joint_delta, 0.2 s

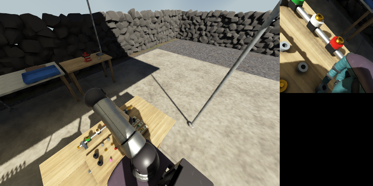R joints -2 65 -26 122 136 54 -157, 432 -72 30, 0 0 -100, 96 30 0, 5, tips 15 32 124, 15 62 125, 7 44 72, -10 40 63, -21 39 57. Torso joints 846. Base. Camera 1 93 886, 51 -53 -68, -72 -69 0

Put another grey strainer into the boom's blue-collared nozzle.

R496453488511462477528495t501510497i502490497m500500497r500500497l501500497 B500500500
